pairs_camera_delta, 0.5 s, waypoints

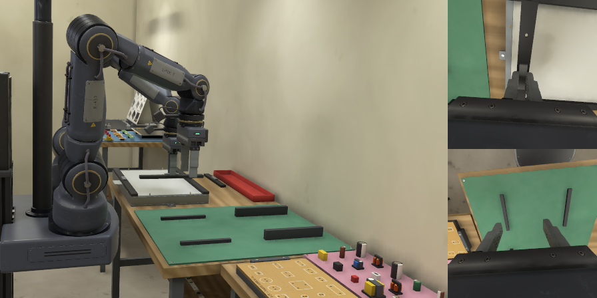R -94 57 1406, -6 99 16, -34 -17 93, 72. L -178 76 1785, -6 99 15, -34 -16 93, 13. Base. Camera 465, 6 -99 -15

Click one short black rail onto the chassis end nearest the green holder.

R: position x=+0 y=+0 z=+0 rotation rx=+0.0 ry=+0.0 rz=-0.1 | L: position x=-1 y=+26 z=-16 rotation rx=+0.0 ry=+0.1 rz=+0.0 grip=-13 | base forward=+0 left=+0 turn_left=+0.0
